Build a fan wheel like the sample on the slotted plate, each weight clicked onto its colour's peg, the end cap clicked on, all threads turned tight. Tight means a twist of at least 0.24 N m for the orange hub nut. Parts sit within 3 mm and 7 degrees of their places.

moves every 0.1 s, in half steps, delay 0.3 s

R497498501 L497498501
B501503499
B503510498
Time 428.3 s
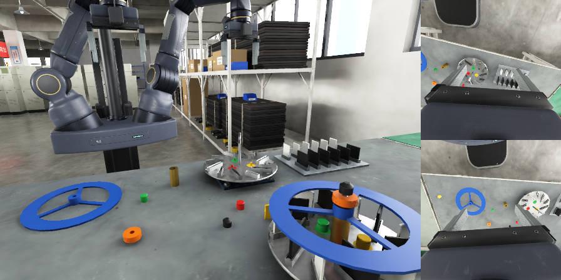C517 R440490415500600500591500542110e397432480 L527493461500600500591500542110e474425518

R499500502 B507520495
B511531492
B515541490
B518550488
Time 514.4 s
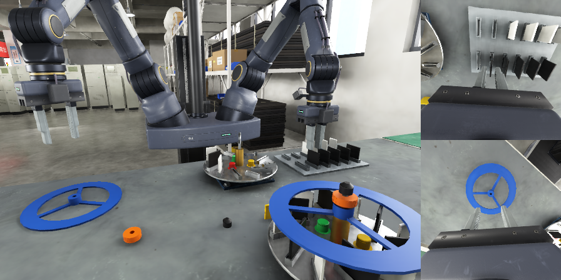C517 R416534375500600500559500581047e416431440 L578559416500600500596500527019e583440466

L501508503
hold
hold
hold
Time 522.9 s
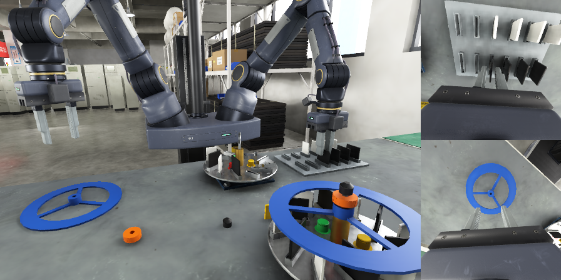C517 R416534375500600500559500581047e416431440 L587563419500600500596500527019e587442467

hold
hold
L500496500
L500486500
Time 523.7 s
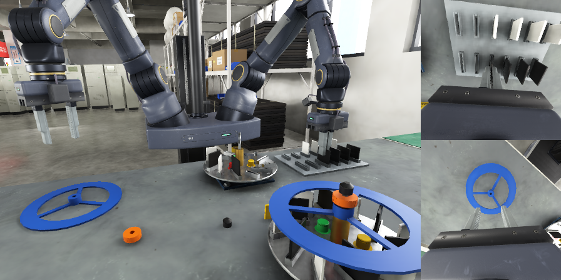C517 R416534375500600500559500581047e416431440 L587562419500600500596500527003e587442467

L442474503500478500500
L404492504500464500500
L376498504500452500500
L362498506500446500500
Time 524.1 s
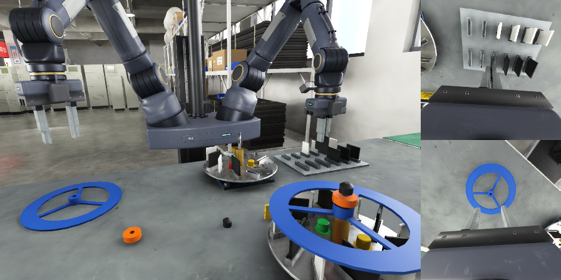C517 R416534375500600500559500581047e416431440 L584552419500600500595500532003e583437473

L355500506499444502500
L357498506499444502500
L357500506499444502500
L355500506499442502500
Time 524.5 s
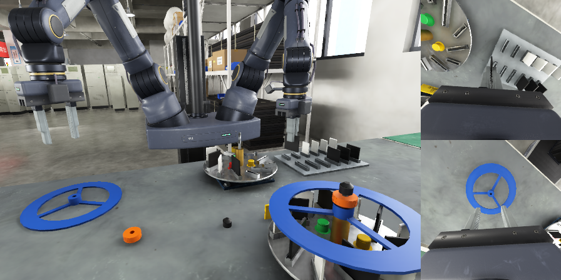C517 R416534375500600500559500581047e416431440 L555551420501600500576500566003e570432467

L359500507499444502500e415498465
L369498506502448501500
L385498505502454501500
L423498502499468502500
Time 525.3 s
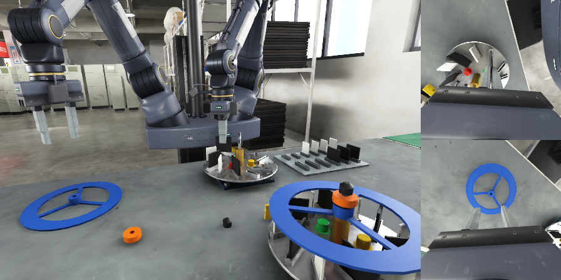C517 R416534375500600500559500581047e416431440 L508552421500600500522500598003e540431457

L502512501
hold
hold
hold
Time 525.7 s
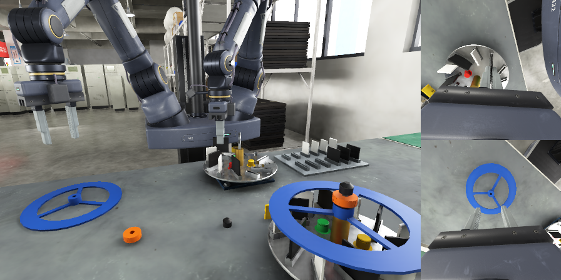C517 R416534375500600500559500581047e416431440 L507553421500600500521500598003e539432456

hold
L501500503
hold
L498504503
L496506502
L496508502
L501510503
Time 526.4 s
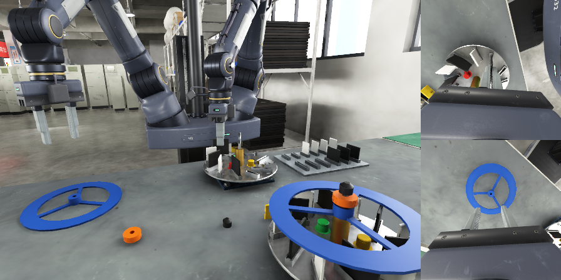C517 R416534375500600500559500581047e416431440 L507553421500600500521500598003e539432456

L503512502
L503512502
L501510503
L501506503
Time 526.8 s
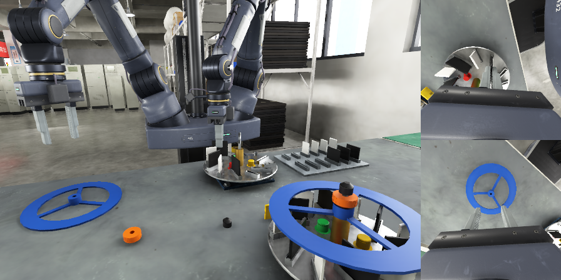C517 R416534375500600500559500581047e416431440 L506555421500600500521500598003e538433455

hold
hold
hold
hold
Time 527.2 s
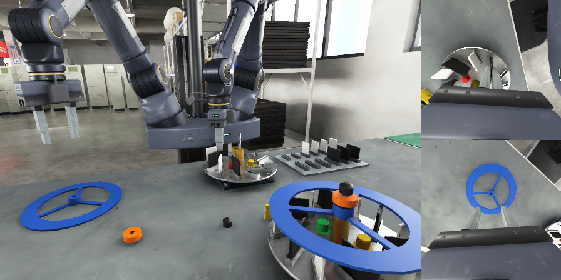C517 R416534375500600500559500581047e416431440 L506557421500600500521500598003e537434453

hold
L502500504
hold
hold
L503500502500500500516
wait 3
L501498503
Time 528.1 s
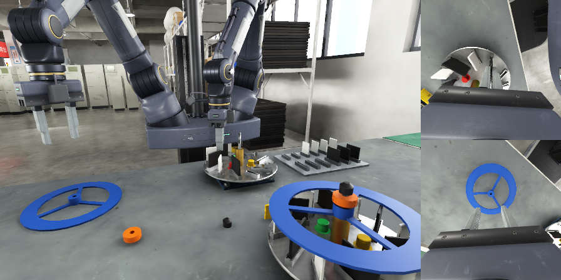C517 R416534375500600500559500581047e416431440 L507558421500600500521500598003e537434453

hold
hold
hold
L502498501
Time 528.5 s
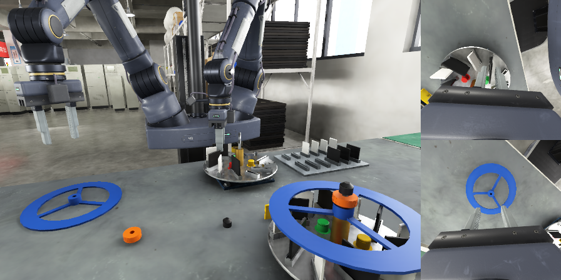C517 R416534375500600500559500581047e416431440 L507557421500600500521500598019e537434453

L502488501
L502476501
L507462505498502499500
L517458507498506499500
L544468514500518500500
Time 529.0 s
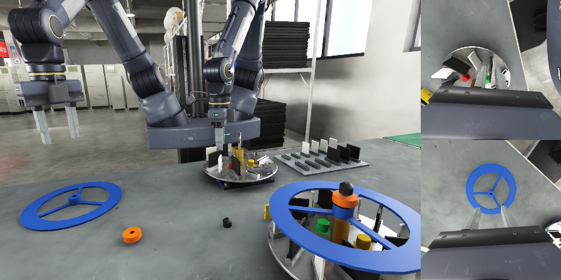C517 R416534374500600500559500581047e416431440 L507556421500600500521500598019e537433454

L577486519500532500500
L607498525500544500500
L622500531500550500500
L631498535500552500500
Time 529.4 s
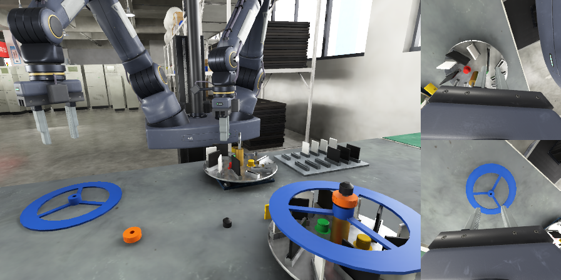C517 R416534375500600500559500581047e416431440 L513549423500600500529500596019e543430460

L634498535500554500500
L630500534500554500500
L634500535501556498500
L634498535501556498500
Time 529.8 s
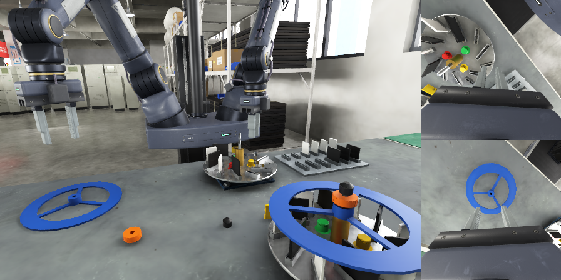C517 R416534375500600500559500581047e416431440 L537549429500600500560501580019e560428468

L628498533501554498500
L618500530498550499500
L595500524498540499500
L562500516501526498500
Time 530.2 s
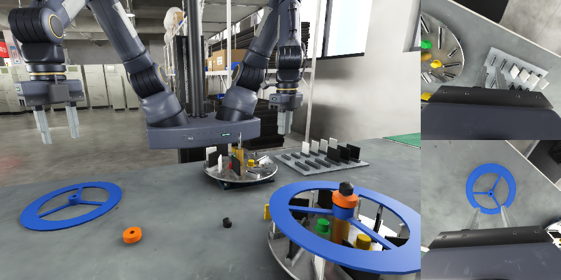C517 R416534375500600500559500581047e416431440 L564549436499600500586500551019e572428481

L531502507501514498500
L510514502
L502528501
L499534502
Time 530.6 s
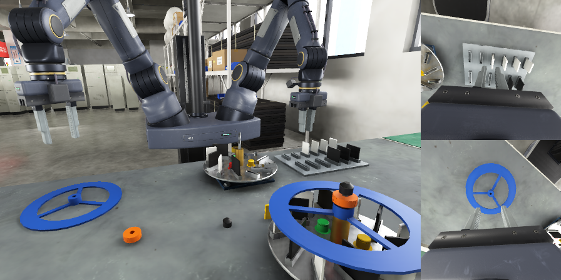C517 R416534375500600500559500581047e416431440 L581550440500600500596500528019e577429488

L499528502
L501516503
hold
hold
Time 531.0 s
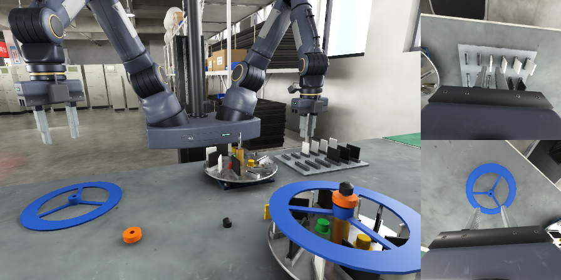C517 R416534375500600500559500581047e416431440 L582555440500600500596500528019e579431484

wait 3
L500498500
hold
hold
L499500502
hold
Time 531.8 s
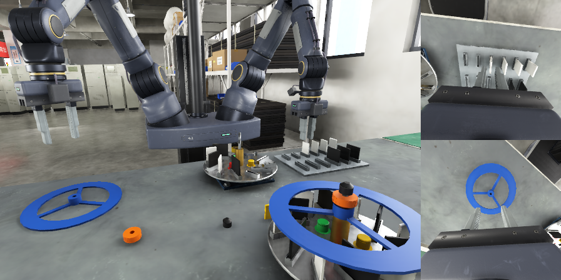C517 R416534375500600500559500581047e416431440 L582556440500600500596500528019e579432482

hold
L499506502500502500500
L499516502
L499528502e515516479
L499532502
L501528503
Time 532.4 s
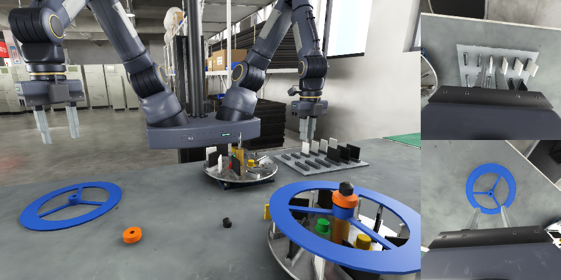C517 R416534375500600500559500581047e416431440 L582557440500600500596500527019e579432481

L501520503500500500481
hold
L500502500
hold
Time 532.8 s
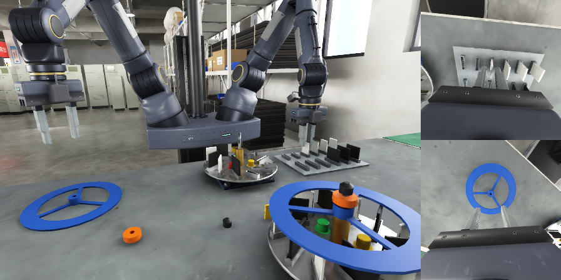C517 R416534375500600500559500581047e416431440 L582563440500600500596500527019e582435477

hold
hold
L499498502
L499488502
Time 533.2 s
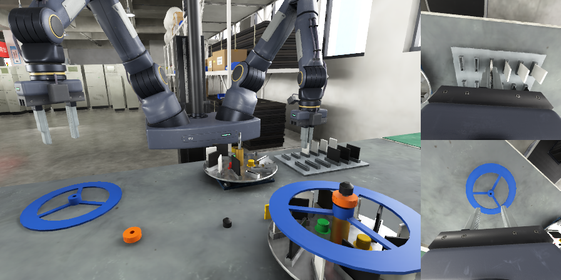C517 R416534375500600500559500581047e416431440 L582564440500600500596500527003e582436475

L499474502
L499452502
L496436499
L483446486500494500500
L464470468500488500500
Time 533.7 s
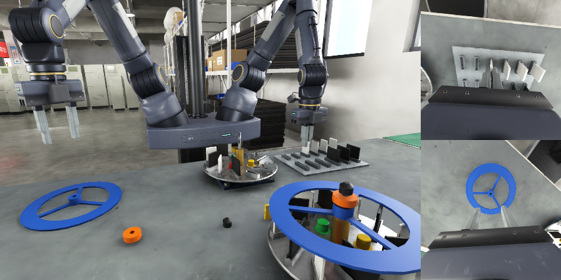C517 R416534375500600500559500581047e416431440 L582562440500600500596500527003e582434477

L439490443500482500500
L417498423500476500500
L403500411500472500500
L400500406499472502500
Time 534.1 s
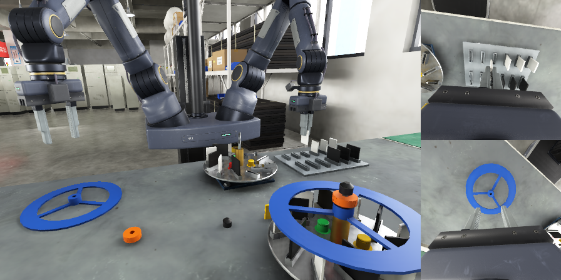C517 R416534375500600500559500581047e416431440 L578552437500600500595500531003e578431484

L397498407499470502500
L395498405497470501500
L398498405498470499500
L400500406500470500500
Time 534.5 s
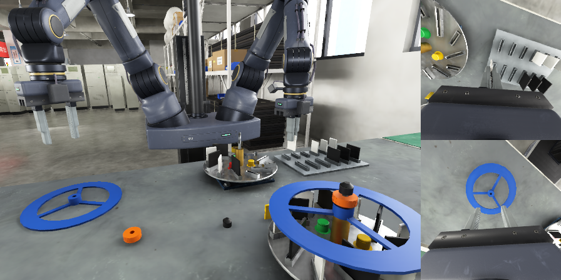C517 R416534374500600500559500581047e416431440 L560552419500600501588499547003e572433468

L407500413499472502500
L421500428497476501500
L448498452497484501500
L474498475499492502500
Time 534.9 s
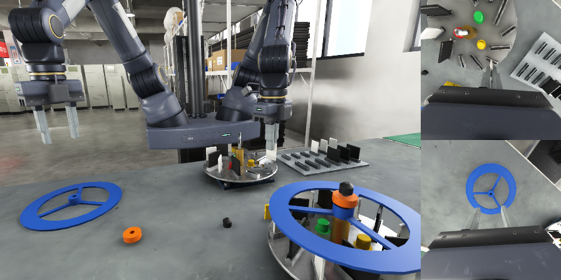C517 R416534375500600500559500581047e416431440 L539552399501600501576499565003e560438451

L491498492
hold
L501504503
L503510502
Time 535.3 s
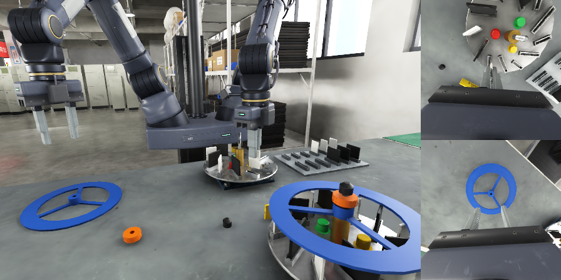C517 R416534375500600500559500581047e416431440 L527552387500600500567500574003e551443443

L503510502
hold
L501500503
hold
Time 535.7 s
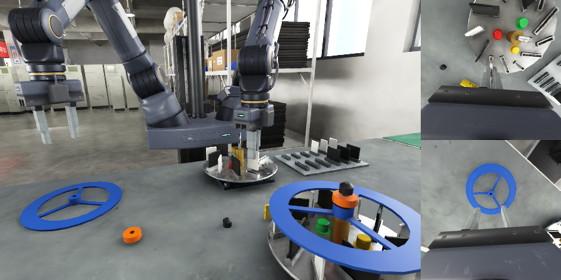C517 R416534375500600500559500581047e416431440 L526553387500600500567500574003e551443442

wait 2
L501500503
L498502503
L498506503e502506494
L498508503e503506492
L501510503e501508491
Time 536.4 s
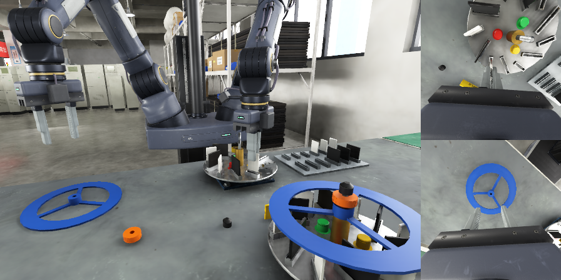C517 R416534375500600500559500581047e416431440 L526554387500600500567500574003e551444442

L501510503e498506492
L502512504e497508493
L501512503e500508493
hold
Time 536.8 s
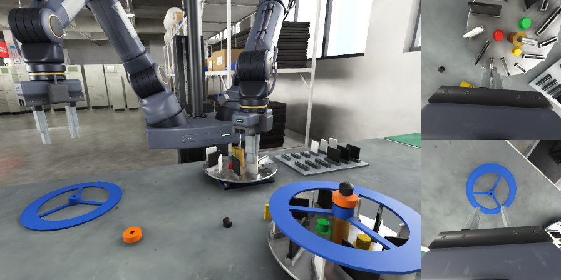C517 R416534374500600500559500581047e416431440 L526556388500600500567500574003e551445441

hold
L502500501500498500500
hold
hold
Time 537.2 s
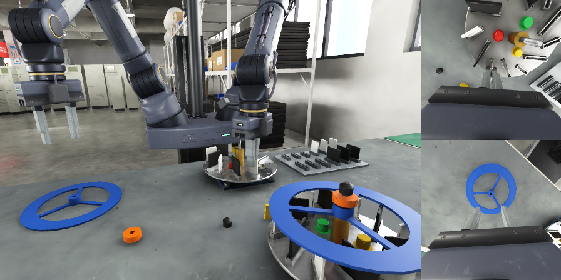C517 R416534375500600500559500581047e416431440 L526558388500600500567500574003e551446440

L501500503500500500516
hold
L501498503
hold
hold
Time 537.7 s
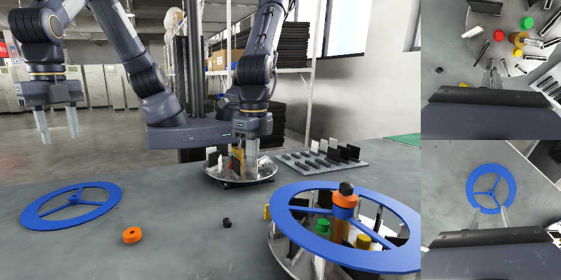C517 R416534375500600500559500581047e416431440 L526558388500600500567500574008e551446440

hold
L502498501
L502486501
L502472501
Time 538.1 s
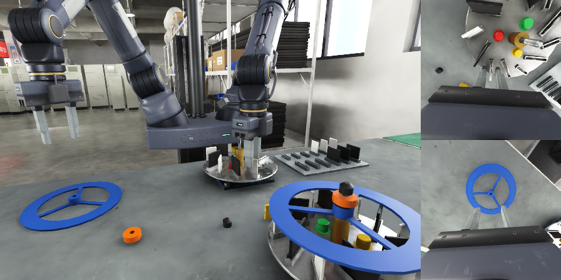C517 R416534375500600500559500581047e416431440 L526557388500600500567500574019e551446440

L504460505
L510460510500502500500
L531470526500508500500
L556486549500514500500
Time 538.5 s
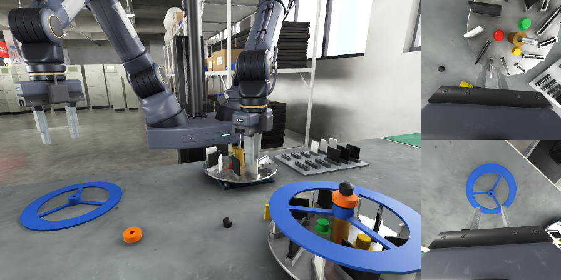C517 R416534374500600500559500581047e416431440 L526554388500600500567500574019e551445441

L583496570500520500500
L601500587500524500500
L609500592500526500500
L612500595500528500500
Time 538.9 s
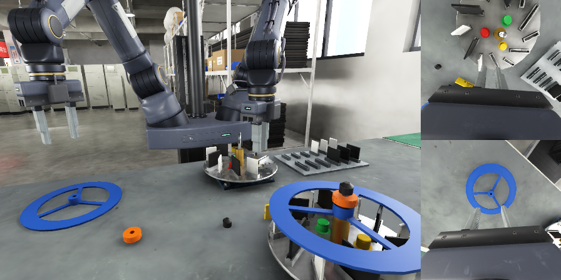C517 R416534374500600500559500581047e416431440 L536549396500600500573500568019e559438451

L614498596500528500500
L614498596500528500500
L612498595501528498500
L608500594501528498500
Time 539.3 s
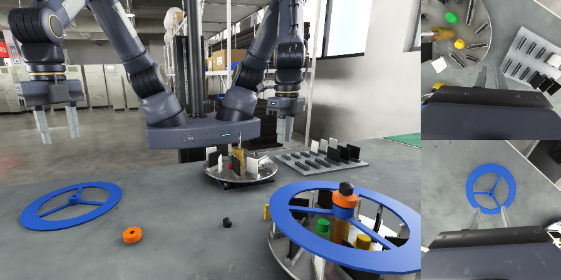C517 R416534375500600500559500581047e416431440 L559549415500600500585501553019e571433467

L604500589501526498500
L594500582500524500500
L568498559500518500500
L541500536501510498500
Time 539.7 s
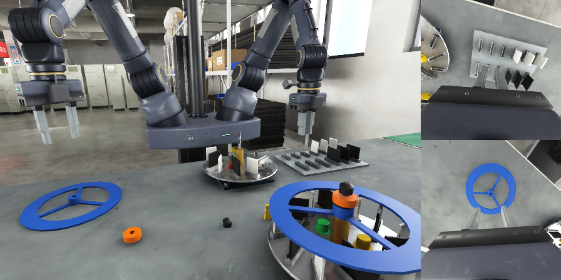C517 R416534375500600500559500581047e416431440 L578549432500600500593500538019e577431480

L515512513501504498500
L505526503
L501534503
L499530502
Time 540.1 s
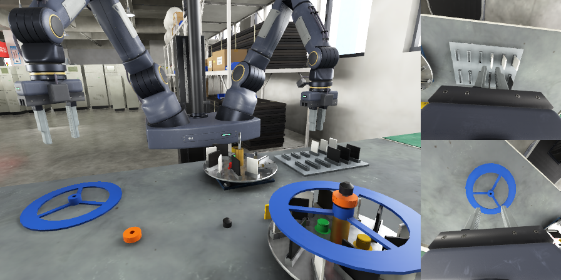C517 R416534375500600500559500581047e416431440 L591550442500600500596500528019e579430490

L499518502
hold
hold
L500508500
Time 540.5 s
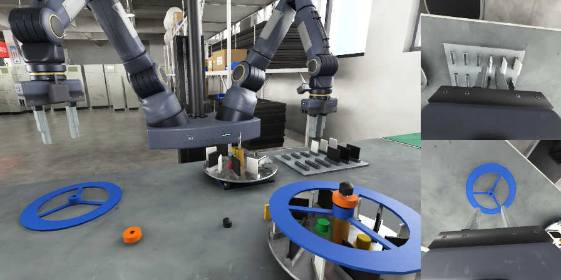C517 R416534375500600500559500581047e416431440 L591556442500600500596500528019e581432486

L500518500
L500530500
L499532502
L499528502
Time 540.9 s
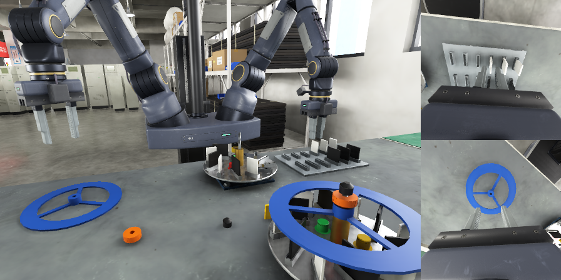C517 R416534375500600500559500581047e416431440 L591557442500600500596500528019e581432484

L499518502500500500481
hold
hold
hold
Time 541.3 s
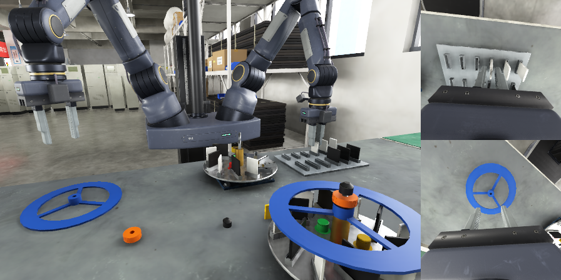C517 R416534375500600500559500581047e416431440 L591564442500600500596500528019e584436478

hold
hold
hold
L499486502
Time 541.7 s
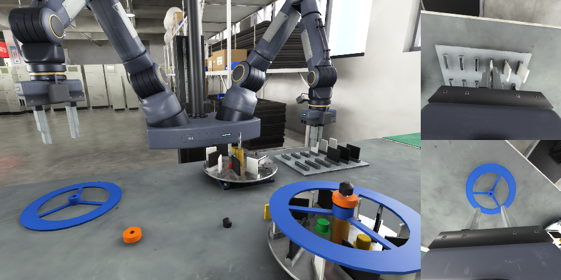C517 R416534375500600500559500581047e416431440 L591564442500600500596500528003e584436478

L499472502
L499450502
L494436501
L475446497500496500500
L447474492500490500500
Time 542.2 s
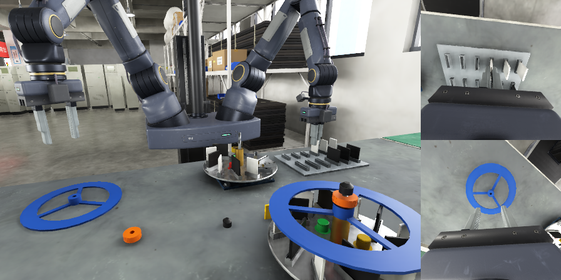C517 R416534375500600500559500581047e416431440 L591561442500600500596500528003e583435480

L411492485500482500500
L383498480500474500500
L364500479499470502500e476496461
L359500478499470502500e470498452
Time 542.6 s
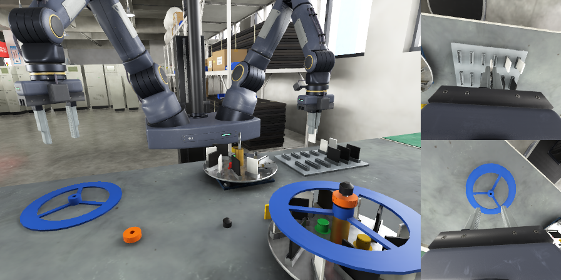C517 R416534375500600500559500581047e416431440 L586552441500600500595500531003e578430487

L362500478499470502500e461500444
L358500477499470502500
L362498478499470502500
L362498478501470503500
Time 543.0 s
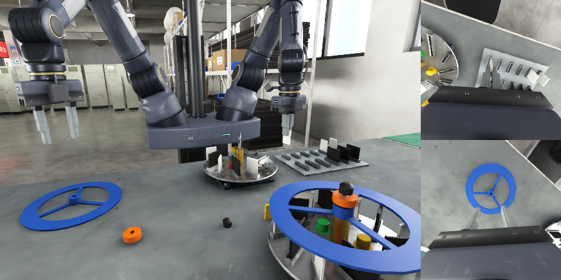C517 R416534375500600500559500581047e416431440 L557552436501600500586500550003e570429477

L371500479501472503500
L390500482499476502500
L428500489499484502500
L463498494499492502500
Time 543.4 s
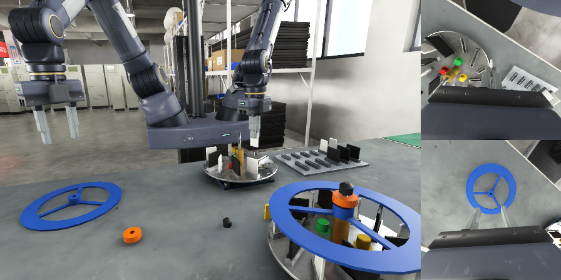C517 R416534375500600500559500581047e416431440 L532551431501600500576500565003e560429467

hold
L499500502500498500500
L502506501
L502512501
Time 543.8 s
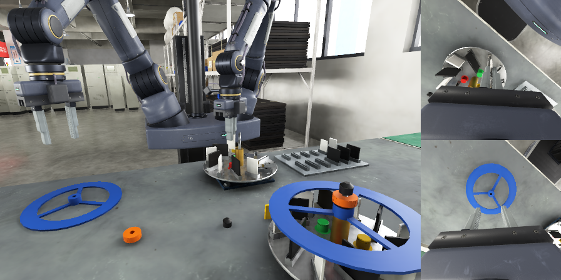C517 R416534375500600500559500581047e416431440 L515552429500600500568500574003e549430461

hold
hold
hold
L501500503
